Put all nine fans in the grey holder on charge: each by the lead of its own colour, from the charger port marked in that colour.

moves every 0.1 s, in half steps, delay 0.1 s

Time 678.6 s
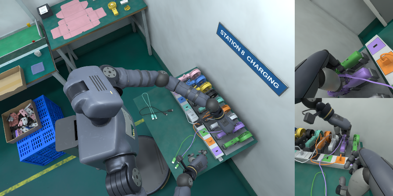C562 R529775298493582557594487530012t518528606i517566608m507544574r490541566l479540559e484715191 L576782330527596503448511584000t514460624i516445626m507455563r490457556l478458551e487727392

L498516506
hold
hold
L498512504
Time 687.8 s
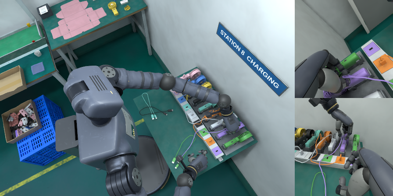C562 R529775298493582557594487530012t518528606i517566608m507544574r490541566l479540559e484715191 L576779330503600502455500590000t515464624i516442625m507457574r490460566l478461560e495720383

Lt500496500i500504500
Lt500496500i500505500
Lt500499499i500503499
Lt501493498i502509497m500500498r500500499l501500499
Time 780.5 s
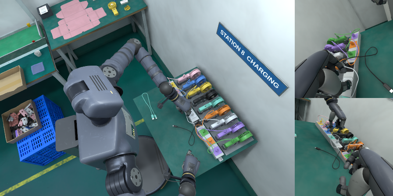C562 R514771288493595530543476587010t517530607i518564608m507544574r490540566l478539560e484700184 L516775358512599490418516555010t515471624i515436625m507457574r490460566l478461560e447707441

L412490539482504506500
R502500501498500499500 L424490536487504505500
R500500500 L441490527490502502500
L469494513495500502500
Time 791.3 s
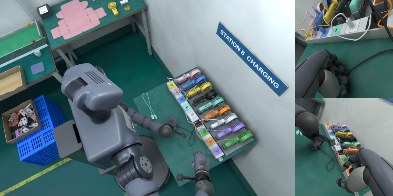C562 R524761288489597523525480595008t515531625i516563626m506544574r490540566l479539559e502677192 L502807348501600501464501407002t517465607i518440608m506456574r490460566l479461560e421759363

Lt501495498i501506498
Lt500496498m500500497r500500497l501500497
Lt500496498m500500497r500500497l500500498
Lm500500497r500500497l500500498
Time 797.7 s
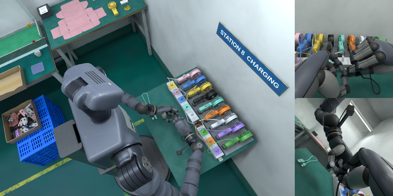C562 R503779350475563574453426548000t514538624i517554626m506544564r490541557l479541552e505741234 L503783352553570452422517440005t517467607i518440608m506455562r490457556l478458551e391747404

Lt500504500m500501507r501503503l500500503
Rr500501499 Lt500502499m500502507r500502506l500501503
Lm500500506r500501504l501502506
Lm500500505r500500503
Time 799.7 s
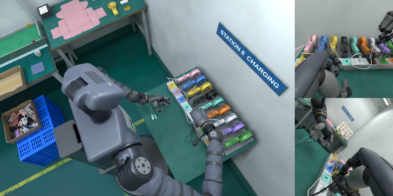C562 R531763351493588547451456575000t514538624i517554626m506545563r490542556l478541551e528719235 L490779370553570452422517440011t517472607i517434608m506457574r490460566l478461559e378731417

R550500573468510489500
R547506580469512487500e543454609
R540512586469512487500
R533518587470510488500
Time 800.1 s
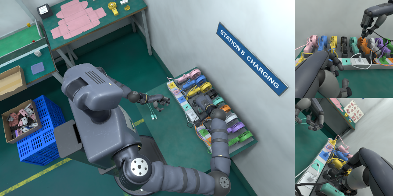C562 R542764367505597524455481587000t514538624i517554626m506545563r490542556l478541551e539710256 L490779370553570452422517439011t517472607i517434608m506457574r490460566l478461559e378732417

R522528583476508490500
R513532573482506492500
R506534559489504495500
R499532545 L501500498500502500500
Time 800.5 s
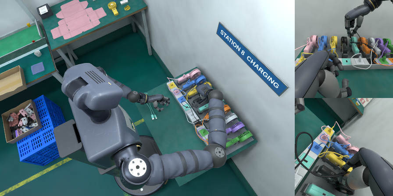C562 R546770384512599507459499591000t514538624i517554626m506545563r490542556l478541551e539706282 L490779370553570452422517439011t517472607i517434608m506457574r490460566l478461559e378732417

R497524529
R497512512
R499502502
hold
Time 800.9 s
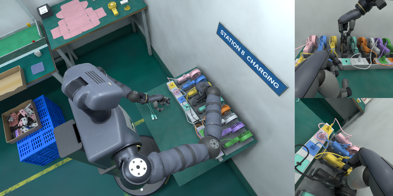C562 R546774389512599506459499591000t514538624i517554626m506545563r490542556l478541551e535708291 L490779370552570452422517440011t517472607i517434608m506457574r490460566l478461559e378731417

hold
R500500500
hold
R499500502
hold
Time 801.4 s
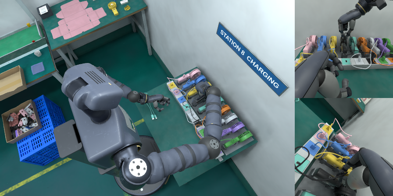C562 R546774389512599506459499591000t514538624i517554626m506545563r490542556l478541551e535708291 L490779370552570452422517440011t517472607i517434608m506457574r490460566l478461559e378731417

hold
hold
hold
R502512494507508505500
R502524490513516510500
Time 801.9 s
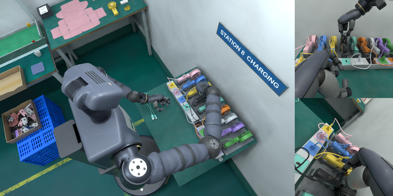C562 R546774390512599506459499591000t514538624i517554626m506545563r490542556l478541551e535708291 L490779370552570452422517440011t517472607i517434608m506457574r490460566l478461559e378731417

R501528487512516507500
R501522492509510504500
R499514497
R497504501
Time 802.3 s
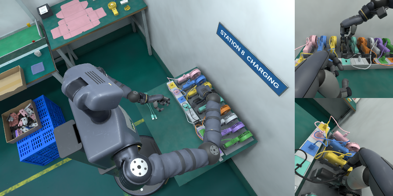C562 R546780388508599513469490594000t514538624i517554626m506545563r490542556l478541551e534714285 L490779370552570452422517440011t517472607i517434608m506457574r490460566l478461559e378731417

R499500502500500500500
hold
hold
R502500501501500503500
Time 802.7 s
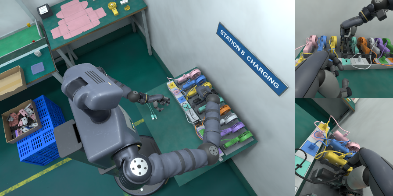C562 R546780388508599514469489594000t514538624i517554626m506545563r490542556l478541551e534714285 L490779370552570452422517440011t517472607i517434608m506457574r490460566l478461559e378731417

R501504503500502504500
R503508503
R502508505
R500508500
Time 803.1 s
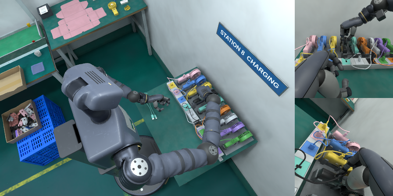C562 R547781388506599514470488595000t514538624i517554626m506545563r490542556l478541551e533715286 L490779370552570452422517440011t517472607i517434608m506457574r490460566l478461559e378731417

R500508496
L500500500
R501506498
hold
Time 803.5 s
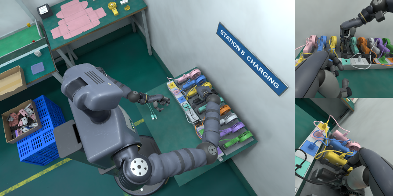C562 R547782388506599514470488595000t514538624i517554626m506545563r490542556l478541551e533716286 L490779370552570452422517440011t517472607i517434608m506457574r490460566l478461559e378731417

hold
hold
R501506498500502500500t504518494i503480492r500501500e503494499
R499506497500506500500t504521491i503476489
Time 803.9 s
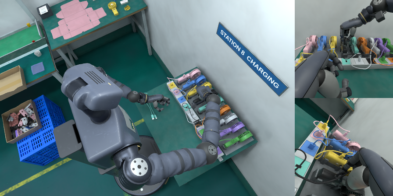C562 R547782389506599514470488595000t514538624i517554626m506545563r490542556l478541551e533716286 L490779370552570452422517440011t517472607i517434608m506457574r490460566l478461559e378731417

R500508496498506499500
R502512496498506499500t504522491
R502514496i504476489
R502514494
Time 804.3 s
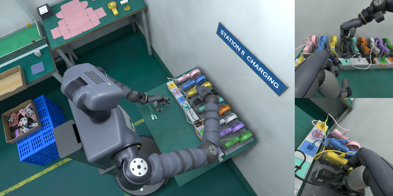C562 R546782388507599514474488596000t513539624i517554626m506545563r490543556l478541551e534714286 L490779370552570452422517440011t517472607i517434608m506457574r490460566l478461559e378731417

R502514494
hold
hold
R502512494499504502500t506530486i506467483
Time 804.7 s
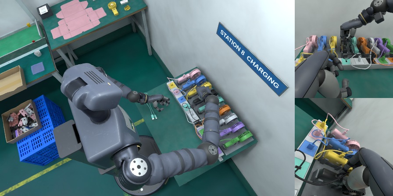C562 R546782388507599514474488596000t513539624i517554626m506545563r490543556l478541551e534715286 L490779370552570452422517440011t517472607i517434608m506457574r490460566l478461559e378731417

R502512494499508502500t507534483i508463479
R502516494498510499500t507534482i508463478
R502518494498510499500t508535482i508463478
R503522493
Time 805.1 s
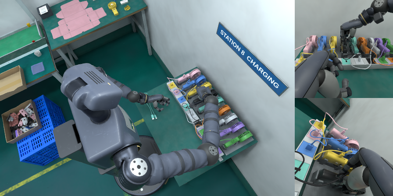C562 R546783388507599514479487597000t511539624i516553626m506545563r490543556l478541551e534714285 L490779370553570452422517440011t517472607i517434608m506457574r490460566l478461559e378731417

R504524491
R505528489
R505528489
R506526492
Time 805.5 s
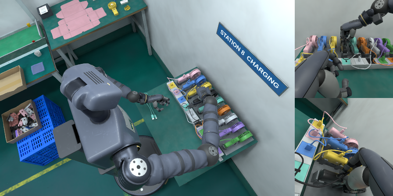C562 R546783388508599515481487597000t511540623i516553626m506545563r490543556l478541551e534715284 L490779370553570452422518440011t517472607i517434608m506457574r490460566l478461559e378731417

hold
R506522492
hold
hold
R504510500t508530485i507466481m500500501 L500494511505506498500t500498499i500502499
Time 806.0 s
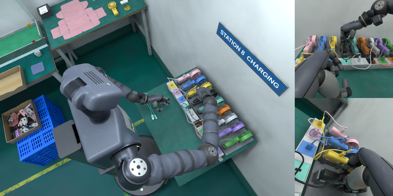C562 R546784388508599515482487597000t511540623i516554626m506545563r490543556l478541551e534715284 L490779370553570452422518440011t517472607i517434608m506457574r490460566l478461559e378731417

R504500506t506515494i503482492m500499505r500499504l500499501 L499488519511514494500t501496498i501504498m500500498r500500499l501500499
R504500506t505496500i500503498m500499509r500496505l501498505 L498486521513518490500t500499499i500502499m500499500r500499500l501500500
R501500503t503490500i497511499m500501507r500499505l501498508 L498486521513518490500t500498499i500503499m500500499r500500499l500500499
R497494501t502489501i495513499m500500506r500500503 L495488517515518491500t501496499i501504499m500500497r500500497l500500497
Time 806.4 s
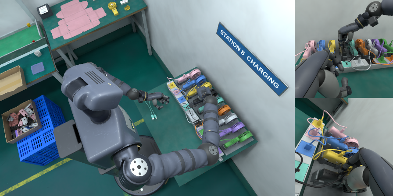C562 R547784389508599514482488598000t514538624i520554626m506544568r490541560l478540553e534715285 L490777373551571452418525448007t517469605i518437607m506457573r490460565l479461559e377727421

R497484501t501491501i496510500r500500502 L496488514515520491500t500501501i500499501m500500501r500500501l500500501
R500476500t500497500i499503500r500500502 L496490514513520490500i500498501
R501472498t500501500i500499500r500500502 L496490514513518490500i499498501l500500502
R497464497r500500502 L497490512515518491500t500501501
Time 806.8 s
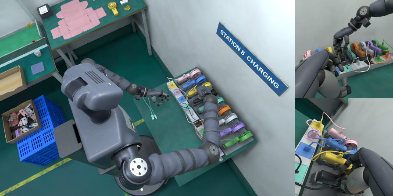C562 R546781389508599513482488598013t515527624i515566625m506544574r490541563l479539559e535713285 L489774377550573452414535464007t518469606i518437607m506457573r490460566l479461559e376723424

R489454495e518468488 L497490512515518491500
R470448489500504500500r500500501e522462479 L497490512515518491500
R458450487498508499500 L498490510513518490500
R468470489 L498494506507512494500
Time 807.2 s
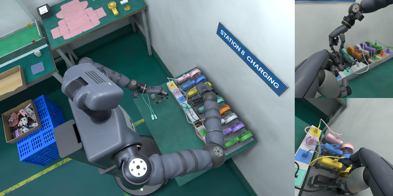C562 R543771388508599513483488598011t515529624i515565625m506544574r490541565l479539559e539707281 L488772380548575454413544480008t518470607i518436608m506457574r490460566l479461560e374721424

R489490495499502502500 L499498502
hold
hold
hold
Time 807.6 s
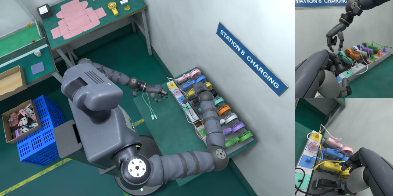C562 R539767386508599512485489598011t515529624i515565625m506544574r490541566l479539559e540704279 L488771380548575454413547487008t518470607i518436608m506457574r490460566l479461560e373721423

Rt499496501i499506502
Rt499483503i499519503
Rt500470501i500531500
Rt501466497i501532496
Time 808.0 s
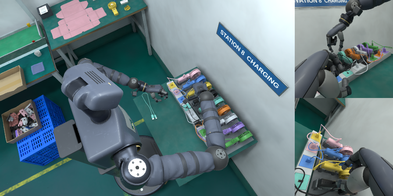C562 R539767386508599512485489598021t515523626i514573627m506544574r490541566l479539559e540705279 L488771380548575454413547486008t518470607i518436608m506457574r490460566l479461560e373721423

Rt501476496
hold
hold
hold
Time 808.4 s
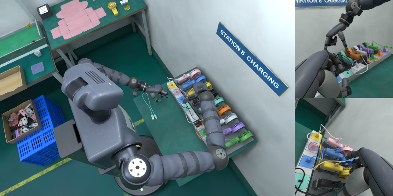C562 R539767386508599512485489598070t515489623i515605624m506544574r490541566l479539559e540705279 L488772380548575453413547486008t518470607i518436608m506457574r490460566l479461560e373721423

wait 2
Lt500501502i499498504
Lt501508510i498488513
Lt501524517i496472516
Lt499534514i499465510
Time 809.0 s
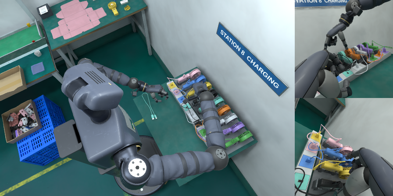C562 R539767386508599512485489598072t515488623i515605623m506544574r490541566l479539559e540705279 L488772380548575453413547486019t518475614i516427619m506457574r490460566l479461560e373721423

Lt497531505i500477502
Lt498517499i501491499
Lt499507499i501495499
Lt499503499
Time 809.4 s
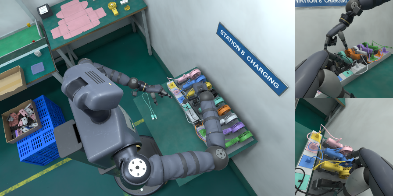C562 R539767386508599512485489598072t515488623i515605623m506544574r490541566l479539559e540705279 L488772380548575453413547486068t516510624i515397624m506457574r490460566l479461560e373721423

hold
hold
R477496493500512500500t500506501i500487502 L500496506509510493500t500489502i500506502
R452494484497524501500t500511501i500481496 L496490514518522488500t500483502i500512502
R441494480497530501500t500514501i500484494 L494488515521526487500t500485501i500511501
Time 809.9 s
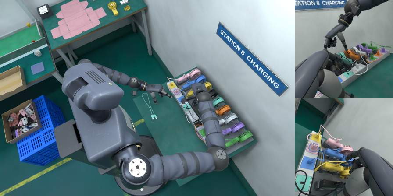C562 R536767385508599512491489599063t516492624i515597625m506544574r490541566l479539559e540705279 L488771381548575454414550493063t515505624i516398625m506457574r490460566l479461560e372722422

R441496480497532501500t500511496i501487483 L494486515518526488500t500490500i500511500e493510486
R441504480499534502500t500511490i501489487 L498486516518526488500t500490500i500511500
R443508481499536502500t500512483i501490492 L498488516521526487500t500487500i500512500
R441510480497536503500t500511486i501490498 L498488516521526487500t500489500i500511500
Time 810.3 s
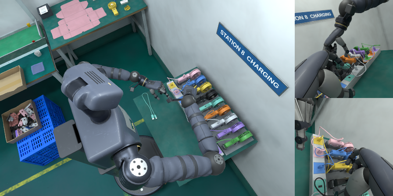C562 R523767380510599508516491598036t516509618i516576608m506544574r490541566l479539559e538711275 L487768385546578457420557518039t515489625i516414626m506457574r490460566l479461560e370724419

R440512482497536503500t500511492i500495500 L496488516518526488500t500491500i500511500
R440516482497536501500t501511498i500495500e472542521 L496486516518526488500t500491500i500512500
R440518482497534501500t501504499e470540524 L498486516519526486500t500491500i500513500
R441520480497534501500e465542527 L497486518519524486500t500500499i500503499
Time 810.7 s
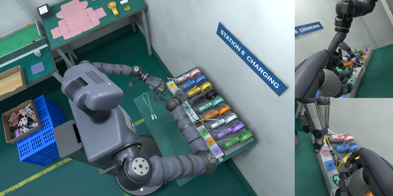C562 R510770376510599504542493590018t517523607i517568608m506544574r490541566l479539559e532722278 L486765388545579459432560542019t515477625i516429626m506457574r490460566l479461560e372724420

R441520480497536501500t500499500i500499500 L495486517518524488500t500494498i500507498m500500499r500500499l500500499
R441522480497536501500t500503500 L494484519520526489500t500499500i500501500m500499500r499500500l501500500
R441524480497534503500t500504500 L496482520521526487500t500495499i500505499m500500499r500500499l500500499
R442526482497534503500t500501499i500497499 L494480524519526486500t501493498i501508498m500500497r500500497l500500498
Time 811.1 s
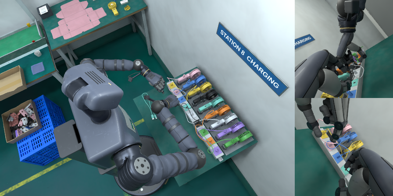C562 R497774371508600500565495576016t517525606i517567608m506544574r490541566l479539559e523732284 L485762393545581463448558563012t515472624i516435625m506456574r490460566l479461559e375723423

R444528483497534501500t501506498i502492497m500500498r500500498l500500499e446538530 L494480524517524490500t501490498i501510498l501500497
R443530481497534501500t500501499i500498499m500499500r500499500l500500501e445534527 L496488516511514494500m500500497r500500497l501499497
R443530481497534501500t500501501i499503501m500500501r500500501l500500501 L498496506t499504502i499494502m500500503r500500503l500500502
R443534481497534503500 Lt499504502i499496502r500500503
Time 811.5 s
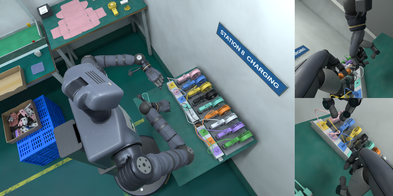C562 R485781367506600496583497556010t517528605i518563606m506543573r490540565l479539559e511740289 L484759397546582465461554575000t516463622i517445623m506456570r490460562l479460556e378720427

R443536481497534503500e422540511 Lt499505502i499494502m500500502r500500502l500500502
R445538481497536501500e407546500 L501500498m500500501r500500501l500500501
R449542483497534501500e398546490
R454548485497524501500e404538480
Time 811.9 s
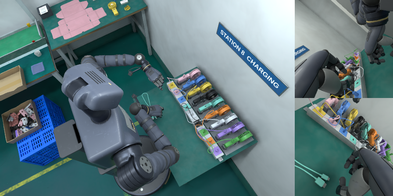C562 R472789363503600493595499532012t517528606i517566608m506544574r490540566l479539560e494750291 L484759397546582465461554575007t515469625i516438626m506457574r490460566l478461559e378720427

R462548486500514500500e421528476
R480532492e455514483
R494510498500500500500
hold
